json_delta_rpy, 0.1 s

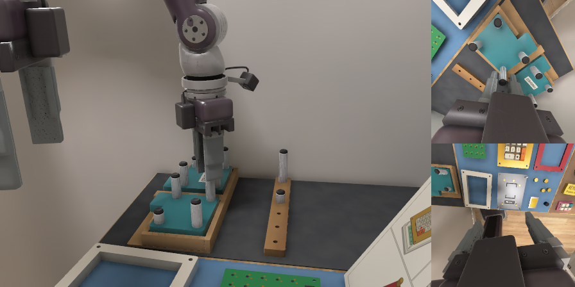R 307 -214 1087, 0 0 -100, 0 -100 0, 94. L 469 64 942, 1 0 -100, -38 92 0, 27. Camera 456 -548 1203, 4 94 -34, 100 -5 -3

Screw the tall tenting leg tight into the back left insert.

{"left": {"position": {"x": -1.8, "y": -0.1, "z": 14.0}, "rotation": {"roll": 0.1, "pitch": 0.0, "yaw": 3.5}}}
